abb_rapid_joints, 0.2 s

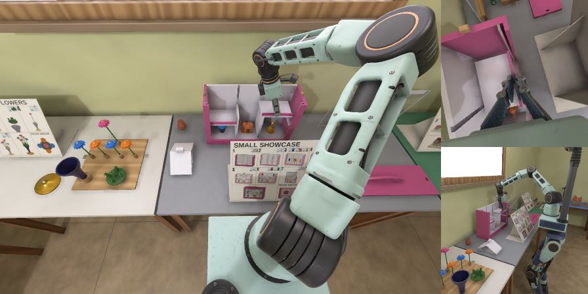R joints 37 54 53 93 111 -73 130, 567 -129 236, -1 -38 -93, -100 1 0, 6. Torso joints 406. Base. Camera -9 134 810, 56 -1 -83, -1 -100 0
MoveAbsJ [37.5,54.3,53.4,92.5,111.3,-72.7,130.1], vmax, fine, tool0;
g_MoveTo 5.9;
Set_torso [406.4];
Set_base [0.0,0.0,0.0];

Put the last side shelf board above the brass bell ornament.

MoveAbsJ [37.3,54.7,53.0,91.7,110.9,-72.6,129.5], vmax, fine, tool0;
g_MoveTo 0.1;
